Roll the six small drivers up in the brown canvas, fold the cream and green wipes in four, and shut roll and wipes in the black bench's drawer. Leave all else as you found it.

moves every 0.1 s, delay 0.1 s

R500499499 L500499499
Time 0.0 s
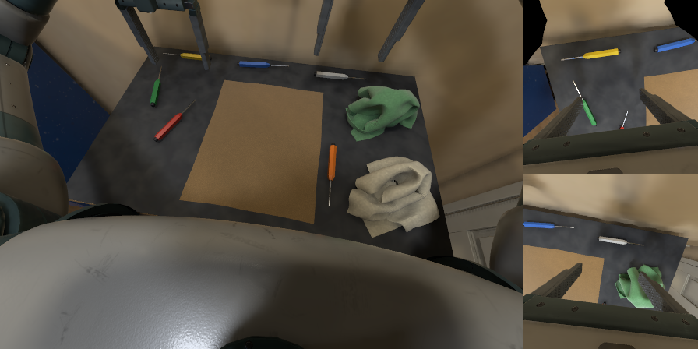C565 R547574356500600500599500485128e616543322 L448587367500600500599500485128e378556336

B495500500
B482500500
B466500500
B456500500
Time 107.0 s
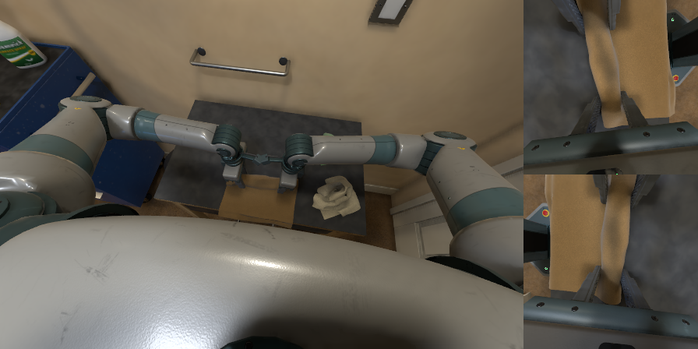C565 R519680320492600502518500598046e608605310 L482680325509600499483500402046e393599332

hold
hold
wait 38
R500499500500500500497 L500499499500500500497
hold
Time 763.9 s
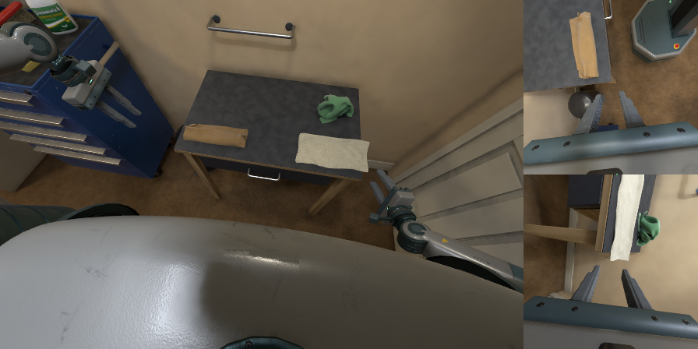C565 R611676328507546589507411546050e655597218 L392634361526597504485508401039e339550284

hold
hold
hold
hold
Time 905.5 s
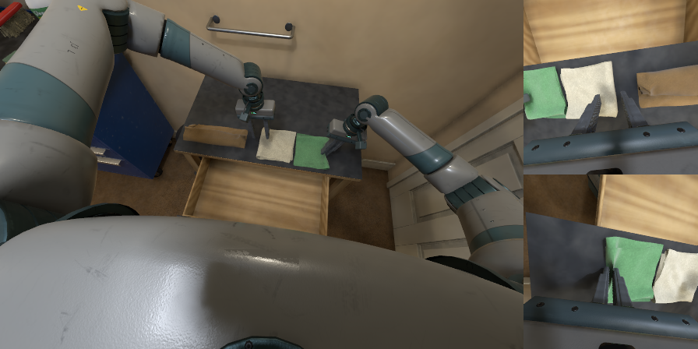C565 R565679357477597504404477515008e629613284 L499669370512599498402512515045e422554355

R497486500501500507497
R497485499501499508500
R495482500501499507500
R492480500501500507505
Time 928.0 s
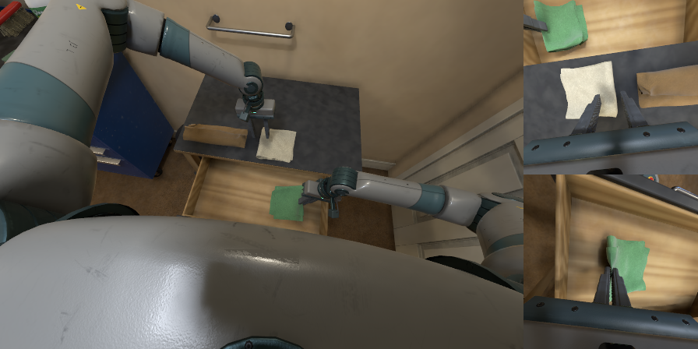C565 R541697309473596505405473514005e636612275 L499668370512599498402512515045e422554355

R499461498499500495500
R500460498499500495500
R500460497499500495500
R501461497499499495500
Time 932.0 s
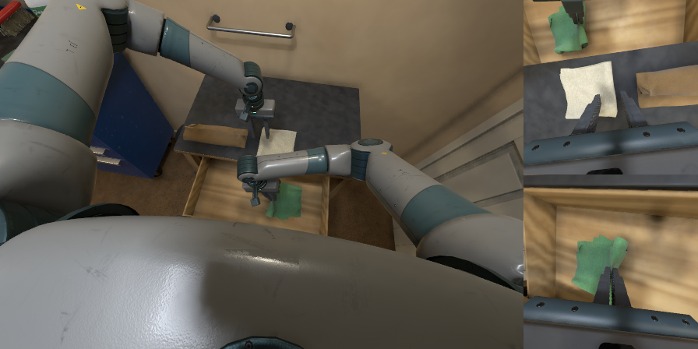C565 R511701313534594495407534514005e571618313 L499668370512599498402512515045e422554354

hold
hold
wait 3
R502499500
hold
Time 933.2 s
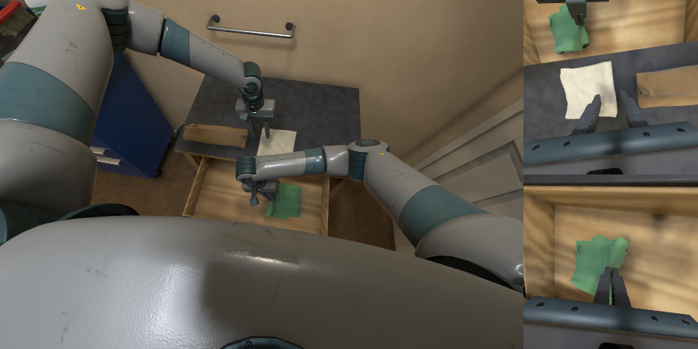C565 R511701313534594495407534514005e571618313 L499668370512599498402512515045e422554354

R513478497501500506500
R517473496501500507500
R518469496501500508500
R519467496501500509500
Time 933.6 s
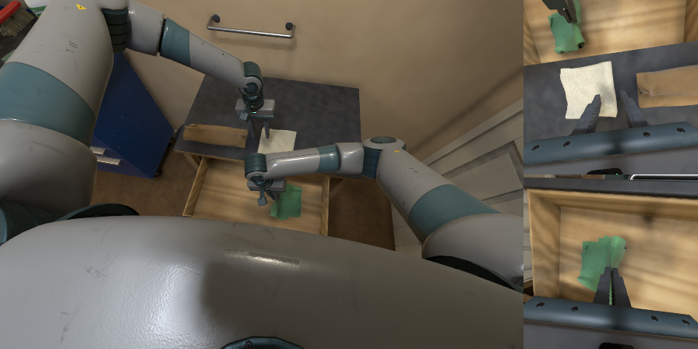C565 R515695312527596496405527514005e579616314 L499668370512599498402512515045e422554354

R520467496501500509500
R521468495501500508500
R522468495501500508500
R522469495501500507500
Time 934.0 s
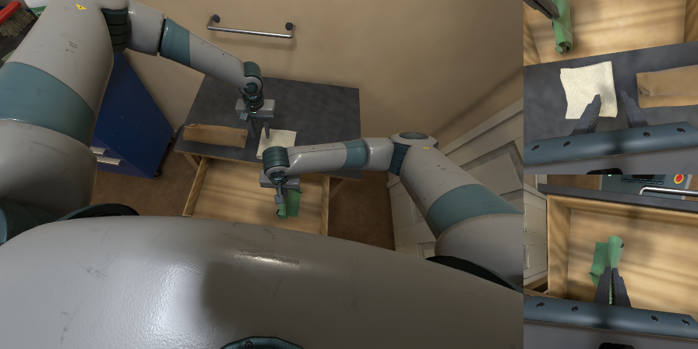C565 R523682311516599498402516515005e597609313 L499668370512599498402512515045e422554354

R522469495500500507500
R522469495500500507500
R522468495501501507500
R523468494501503507500
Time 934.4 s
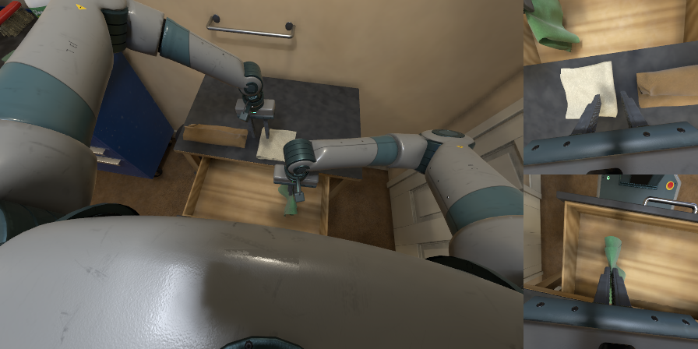C565 R530672309507600499401507515005e610603310 L499668370512599498402512515045e422554354

R521469495501506507500
R518471496501510506500
R513476498501513504500
R509480499501515502500
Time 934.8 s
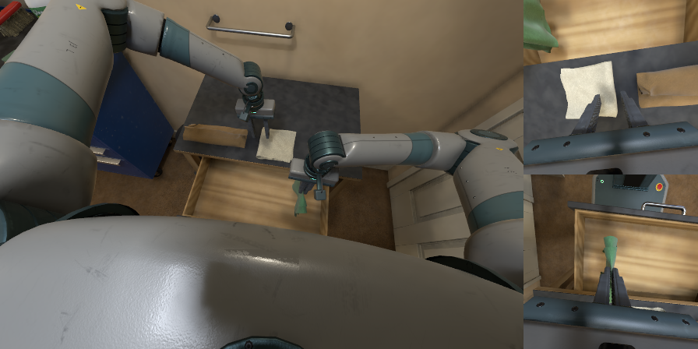C565 R537662309499600500403499525005e621597305 L499668370512599498402512515045e422554355

R506484500501516501500
R505485500501516501500
R505486500500516501500
R505485500500516501500
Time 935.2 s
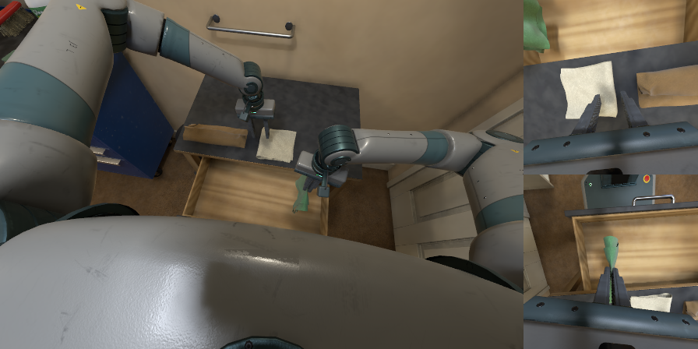C565 R539657309498600501409498542005e624596303 L499668370512599498402512515045e422554355

R505485500500516501500
R505485500501516500500
R504486500501516500500
R504486500501516501500
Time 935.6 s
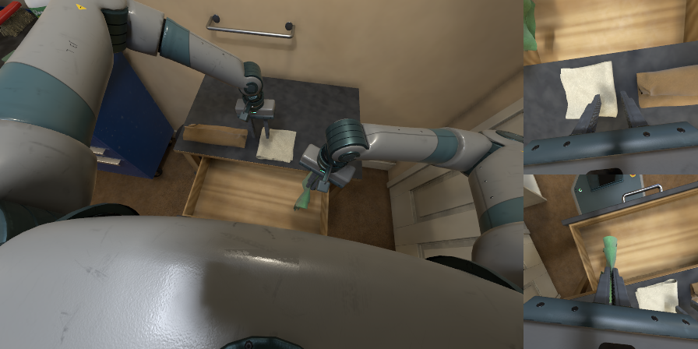C565 R540652309497600502419496558005e626595303 L499668370512599498402512515045e422554355

R504487500500516501500
R504487500500516501500
R503488501500516501500
R503488501501516501500
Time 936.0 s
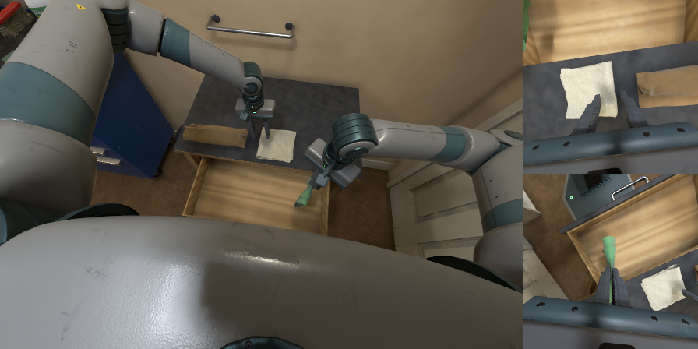C565 R542648309497600503431495573005e627594302 L499668370512599498402512515045e422554355

R502489501501516501500
R502490501501516501500
R502491502500516501500e504494500
R502491502500516501500e505487503
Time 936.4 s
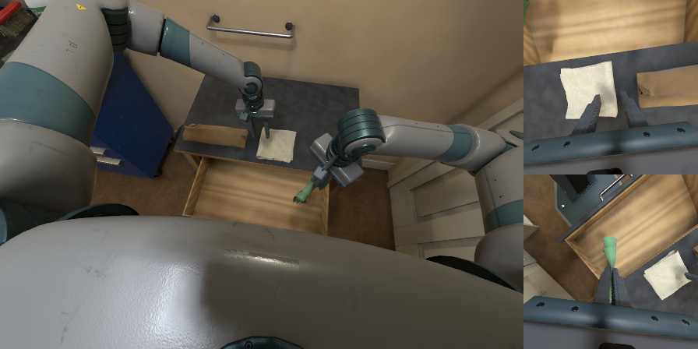C565 R543645310496600505446494584005e628593301 L499668370512599498402512515045e422554355

R501491502500516501500e504487504
R501492502500516502500 L499500499500500500497
R501492502500516502500 L499501499500500499497
R501492502500516502500 L499503499
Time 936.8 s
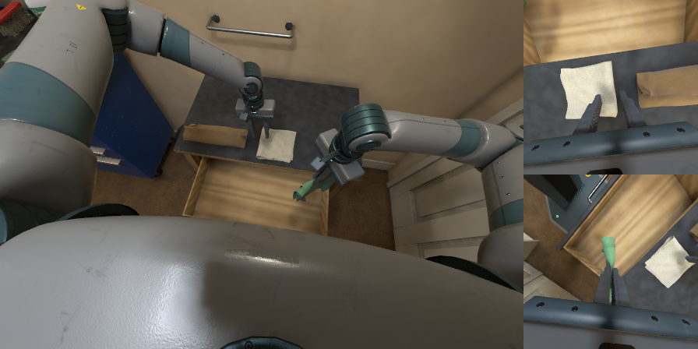C565 R543643311495600505461493592005e629590302 L499668370512599498402512515042e422554355

R500492502501516501500 L499506499
R500492502501516501500 L498508500500500499500
R500492502501516501500 L498510500
R501492502500516501500e503492502 L498510500500500499496
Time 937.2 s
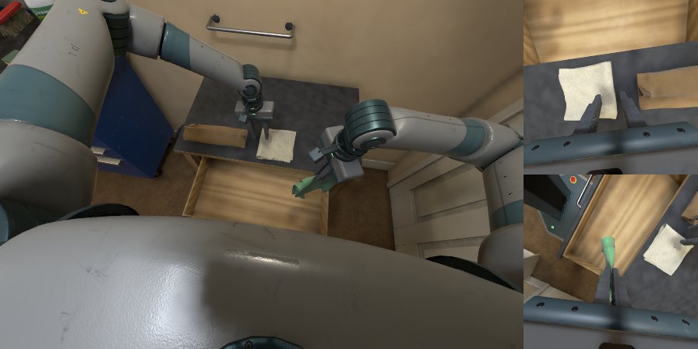C565 R544640312495600507482492598005e630590302 L498671370513599498402513515042e421556354

R501492502500517501500e502491503 L498510499500500499500
R501492502500516502500 L498510499500500498500
R501492502500516502500 L497510499
R501492502500516501500e503492502 L497509499
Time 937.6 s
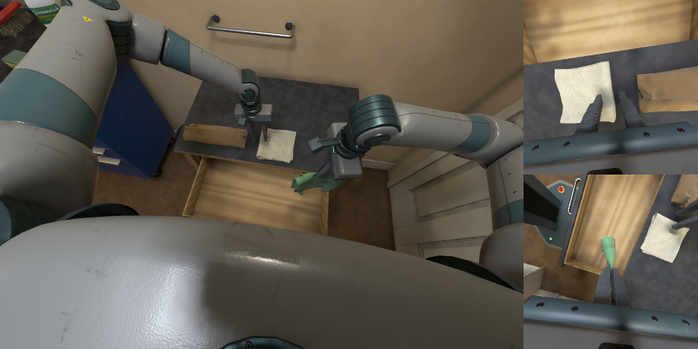C565 R544637313494599508501492600005e630588302 L498675370514599498402515515038e420559354

R501493502500513501500e503491502 L498508499500500499500
R500494501500510501500 L499506499500500499497
R500497500
R500498499500503500500
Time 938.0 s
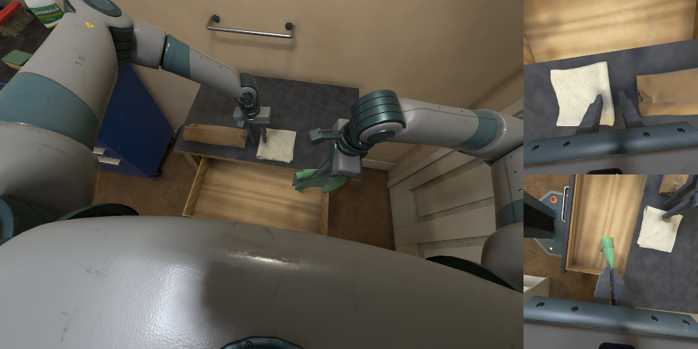C565 R545636314494599509513492599005e631586303 L497677370515599498402516515035e420561354

hold
hold
hold
hold
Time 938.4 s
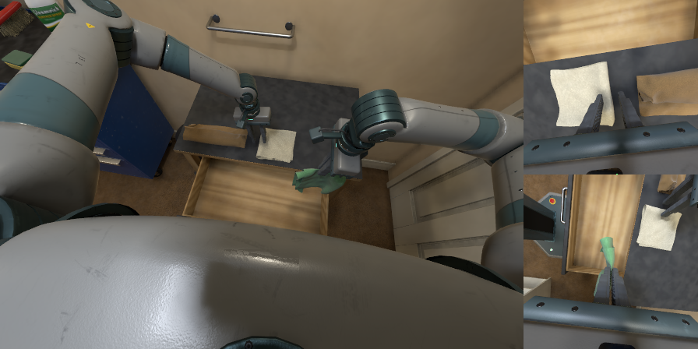C565 R545636314494599509515492599005e631585303 L497678370516599498402516515035e420561354

hold
hold
hold
R498499499
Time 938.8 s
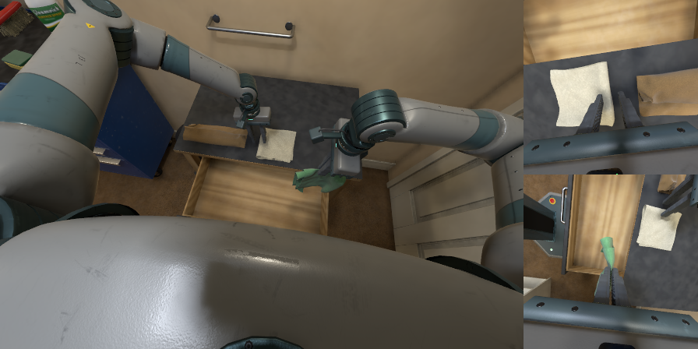C565 R545636314494599509515492599005e631585303 L497678370516599498402516515035e420561354

hold
hold
hold
hold
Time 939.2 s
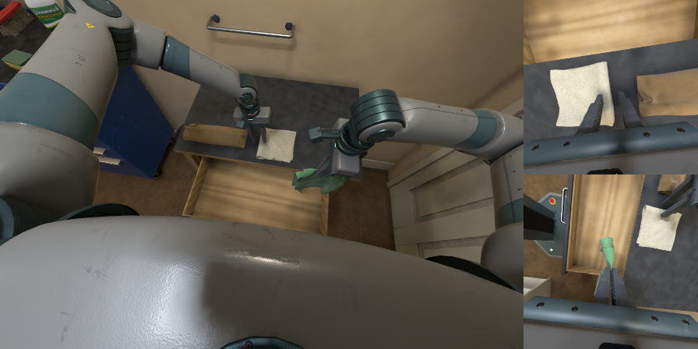C565 R544636314494599509515492599005e630586303 L497678370516599498402516515035e420561354

hold
hold
hold
L500500499
L500501499
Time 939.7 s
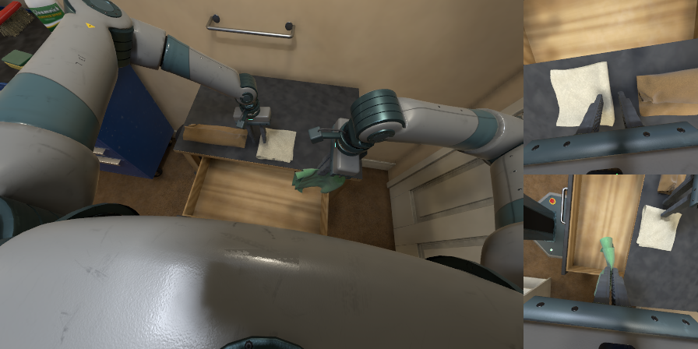C565 R544636314494599509515492599005e630586303 L497678370516599498402516515035e420561354

hold
L500501499
L500501499
L500502499
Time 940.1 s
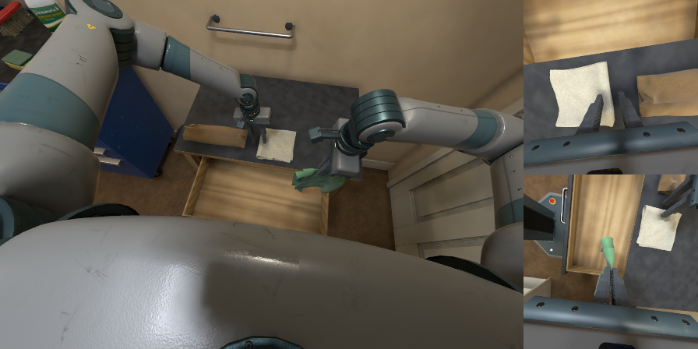C565 R544636314494599509515492599005e630586303 L497678370516599498402516515035e420561354

hold
L500501499
L500501499
L500501499500500500497
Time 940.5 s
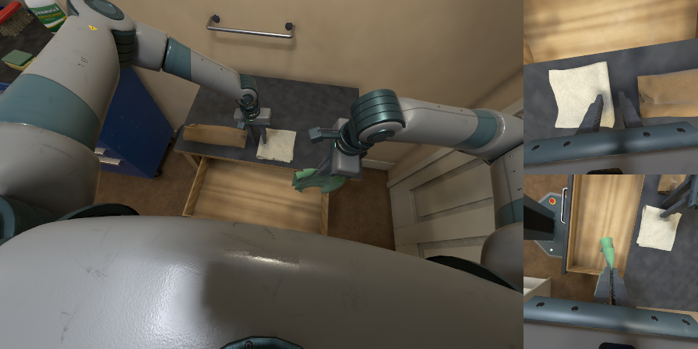C565 R544636314494599509515492599005e630586303 L497679370516599498402516515035e420562354

L500501499
L501501499500500499495
L502501499500500498500
L503501499500500497495
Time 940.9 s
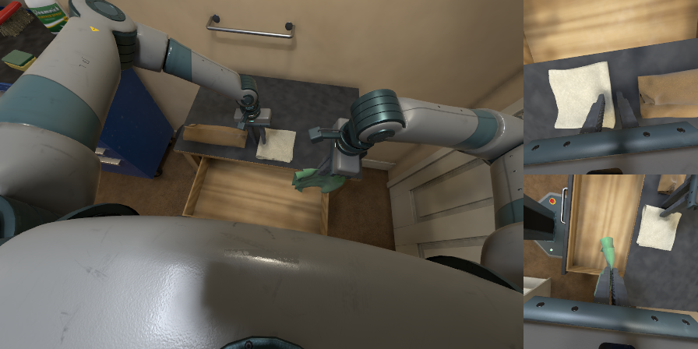C565 R544636314494599509515492599005e630586303 L498680370516599497402516515027e420563354

L504501499500500496500
L504501498500500496497
L503501498500500497500
L503500498499500497496
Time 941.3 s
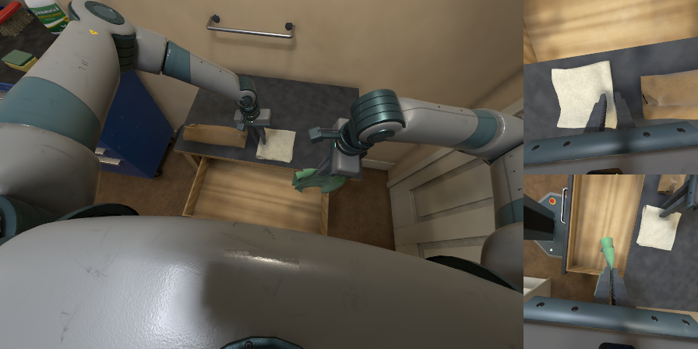C565 R544636314494599509515492599005e630586303 L499680370519598497403520515019e419564353

L504501498499500496500
L503500499499500496497
L504500499500500496500
L502500499500500496496
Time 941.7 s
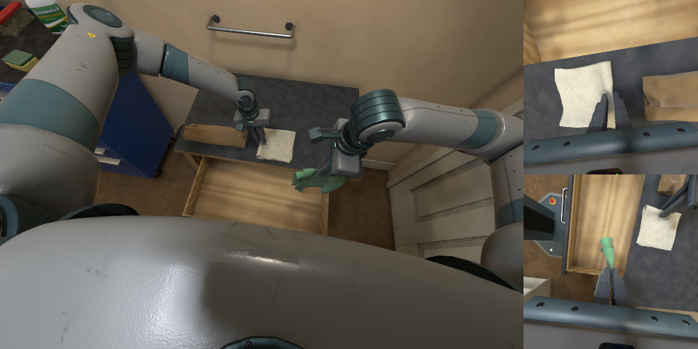C565 R544636314494599509515492599005e631586304 L500680370523597496404524515013e417566353

L503500499
L502499499500500497497
hold
hold
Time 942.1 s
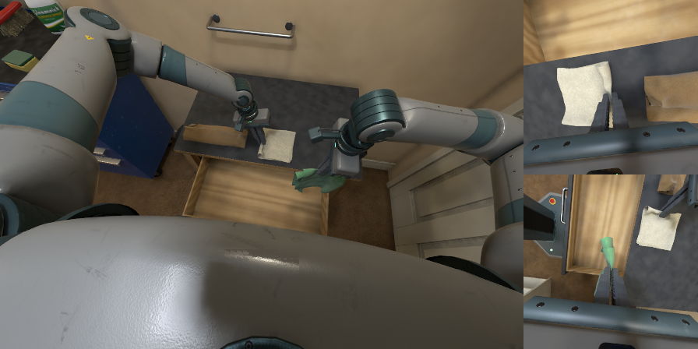C565 R544636314494599509515492599005e631586303 L501680369527596496405527515007e415566352

L501500498
hold
hold
L501501498
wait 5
L501500498
hold
hold
hold
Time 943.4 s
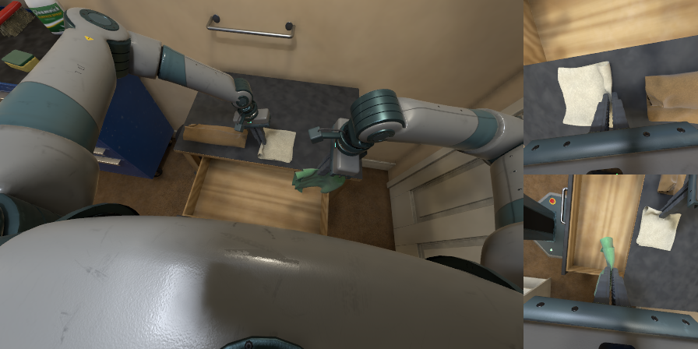C565 R544636314494599509515492599005e631586303 L501680369527596496405527515007e416566352

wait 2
L501496499499499498500
L502492498499499497500
L502485499499500495500
L503480499499500493497
L505476498498500493500
